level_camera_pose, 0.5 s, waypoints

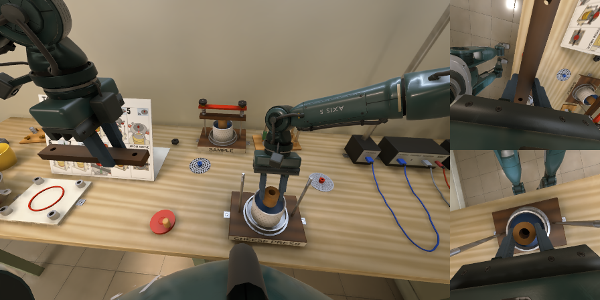R 127 415 276, -4 91 -41, -100 0 9, 39. L -208 224 239, 1 100 0, 9 0 100, 29. Base. Head 5 42. Camera 546, 0 67 74, 100 0 0
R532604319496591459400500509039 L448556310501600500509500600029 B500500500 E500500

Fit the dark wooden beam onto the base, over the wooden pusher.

R532606319496591459400500510034 L448556310501600500509500600024 E499500
